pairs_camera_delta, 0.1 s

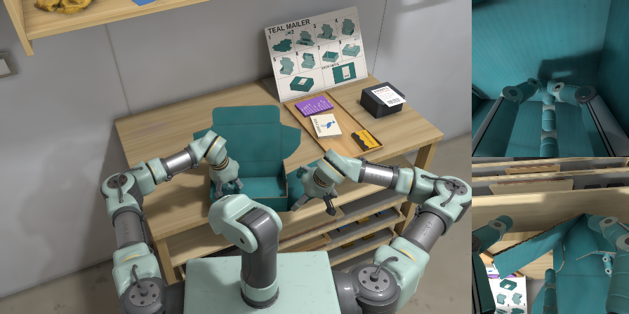R 217 112 1323, -15 37 92, -97 -24 -6, 106, tips 0 -61 146, 53 31 147, -53 31 147. L -8 98 1428, 27 54 80, -90 44 0, 0, tips 0 2 145, 4 -7 146, -6 -6 147. Base. Camera 1061, -5 -73 -68

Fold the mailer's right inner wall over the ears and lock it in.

R: position x=-29 y=-2 z=-6 rotation rx=+6.2 ry=+2.5 rz=+3.5 grip=-1 thumb thumb_x=+0 thumb_y=+0 thumb_z=+0 index index_x=+0 index_y=+0 index_z=+0 middle middle_x=+0 middle_y=+0 middle_z=+0 | L: position x=+0 y=+8 z=+7 rotation rx=-0.4 ry=+0.4 rz=+0.2 grip=+44 thumb thumb_x=+0 thumb_y=-26 thumb_z=-19 index index_x=-32 index_y=+23 index_z=-32 middle middle_x=+34 middle_y=+22 middle_z=-34 | base forward=+0 left=+0 turn_left=+0.0
